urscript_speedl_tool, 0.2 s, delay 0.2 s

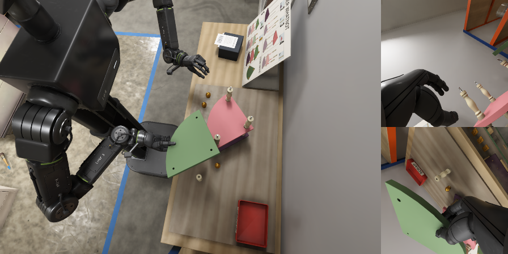R -121 704 184, 94 -35 -4, 34 93 -14, 5, tips 12 30 104, 20 48 105, 5 48 105, -9 36 47, -18 35 42. L -2 729 505, 74 37 -56, -30 93 23, 40, tips 13 -13 105, 20 -66 105, 5 -66 106, -9 -34 55, -18 -33 50. Base. Camera 941, -8 94 34, 100 8 0

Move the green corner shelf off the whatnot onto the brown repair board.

speedl(in_tool([-0.060, 0.192, -0.115, -0.33, 0.13, 0.06]), a=5) # right
rq_move(255) # right
set_thumb([0.000, 0.000, 0.000]) # right
set_index([0.000, 0.000, 0.000]) # right
set_middle([0.000, 0.000, 0.000]) # right
set_ring([0.000, 0.000, 0.000]) # right
set_little([0.000, 0.000, 0.000]) # right
speedl(in_tool([0.000, 0.000, 0.000, 0.00, 0.00, 0.00]), a=5) # left
rq_move(129) # left
set_thumb([0.000, 0.000, 0.000]) # left
set_index([0.000, 0.000, 0.000]) # left
set_middle([0.000, 0.000, 0.000]) # left
set_ring([0.000, 0.000, 0.000]) # left
set_little([0.000, 0.000, 0.000]) # left
set_base([0.000, 0.000, 0.00])
